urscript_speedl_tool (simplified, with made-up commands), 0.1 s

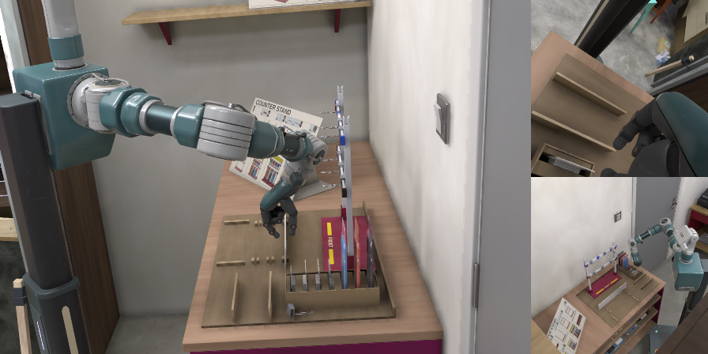R -11 707 1446, 18 98 3, -97 17 18, 12, tips 15 28 124, 15 66 126, 6 44 74, -10 40 66, -21 39 59. Base. Camera 903, -3 36 93, 100 8 0

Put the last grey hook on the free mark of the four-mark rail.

speedl(in_tool([0.144, 0.024, 0.194, 0.00, -0.05, -0.64]), a=5)
rq_move(224)
set_thumb([0.000, 0.000, 0.000])
set_index([0.000, 0.000, 0.000])
set_middle([0.000, 0.000, 0.000])
set_ring([0.000, 0.000, 0.000])
set_little([0.000, 0.000, 0.000])
set_base([0.000, 0.000, 0.00])
